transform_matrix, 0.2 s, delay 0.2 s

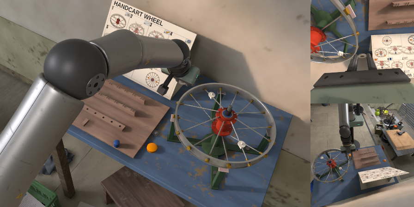R 752 -114 208, 52 0 -86, 1 100 0, 27. Camera 37 -334 916, 61 26 -75, 48 -87 9
matrix: -0.857 0.005 0.516 0.752 0.004 1.000 -0.003 -0.114 -0.516 0.000 -0.857 0.208; gripper: 0.027

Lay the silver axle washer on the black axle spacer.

matrix: -0.801 0.004 0.598 0.739 0.006 1.000 0.001 -0.217 -0.598 0.005 -0.801 0.238; gripper: 0.000
